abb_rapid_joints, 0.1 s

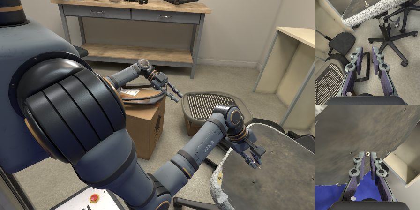R joints 14 6 99 -23 -87 -70, 570 -356 648, 39 -49 -78, 79 -25 56, 10. L joints 29 6 70 65 -79 -103, 631 75 674, 30 -83 -46, -90 -9 -42, 20. Torso joints 486. Camera 13 -425 1166, 57 59 -57, 74 -67 5
T_ROB_R: MoveAbsJ [14.0,5.9,99.2,-23.5,-87.2,-70.5], vmax, fine, tool0;
T_ROB_R: g_MoveTo 10.2;
T_ROB_L: MoveAbsJ [28.6,6.4,70.0,65.2,-78.6,-102.6], vmax, fine, tool0;
T_ROB_L: g_MoveTo 20.0;
Set_torso [485.6];

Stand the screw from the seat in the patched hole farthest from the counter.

T_ROB_R: MoveAbsJ [11.4,5.4,105.4,-21.8,-94.1,-42.5], vmax, fine, tool0;
T_ROB_R: g_MoveTo 0.2;
T_ROB_L: MoveAbsJ [28.5,6.4,70.1,65.2,-78.6,-102.5], vmax, fine, tool0;
